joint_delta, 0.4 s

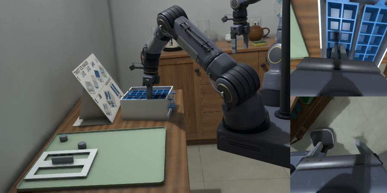R joints 15 0 -4 105 -20 70 -12, 347 -380 255, 0 0 -100, 0 -100 0, 110. L joints -20 59 -2 69 -29 56 63, 597 49 93, 13 7 -99, 47 -88 0, 7. Torso joints 519. Base. Camera -455 1190 612, 65 -69 -31, -75 -66 -10

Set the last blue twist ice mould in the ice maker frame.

L500501500499500500500527 B500500500
